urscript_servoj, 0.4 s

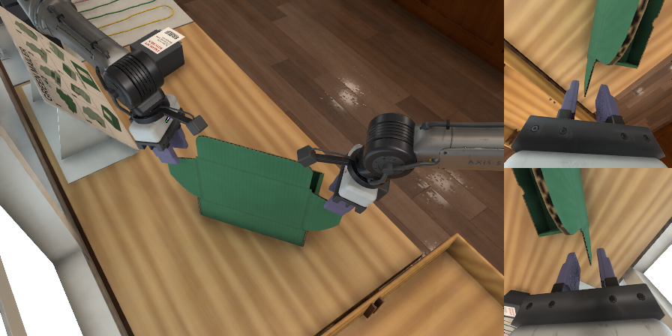R joints 27 41 -86 123 36 -71 -24, 218 -94 233, -8 25 -97, 96 28 -1, 30. L joints -14 61 -59 133 16 -58 -4, 127 222 232, 6 -25 -97, -96 -28 1, 30. Torso joints 732. Base. Camera 551 313 858, -50 -33 -80, -57 82 2
servoj([0.4637, 0.7075, -1.4984, 2.1384, 0.6261, -1.2351, -0.4263]) # right
rq_move(172) # right
servoj([-0.2357, 1.0593, -1.0277, 2.3186, 0.2799, -1.0065, -0.0671]) # left
rq_move(173) # left
set_torso([0.732])
set_base([0.000, 0.000, 0.0000])

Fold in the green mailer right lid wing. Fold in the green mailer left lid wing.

servoj([0.4306, 0.6706, -1.5119, 2.0461, 0.5912, -1.1788, -0.4385]) # right
rq_move(249) # right
servoj([-0.2239, 0.9887, -1.0449, 2.2199, 0.2673, -0.9768, -0.0944]) # left
rq_move(254) # left
set_base([0.000, 0.000, -0.0002])
